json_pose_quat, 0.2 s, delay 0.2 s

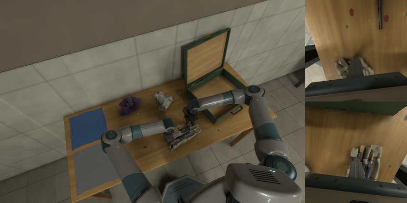R 547 -168 25, 0 0 -100, -99 -14 0, 0. L 496 33 13, 0 0 -100, 100 0 0, 0. Base. Camera 139 231 1168, 52 -16 -84, -36 -93 -4
{"right": {"position": [0.547, -0.168, 0.025], "rotation": [0.001, -0.754, 0.657, 0.001], "gripper": 0.000}, "left": {"position": [0.496, 0.033, 0.013], "rotation": [0.002, 0.708, 0.707, -0.001], "gripper": 0.000}, "base": [0.000, 0.000, 0.000]}

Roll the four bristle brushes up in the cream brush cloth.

{"left": {"position": [0.496, 0.034, 0.013]}}
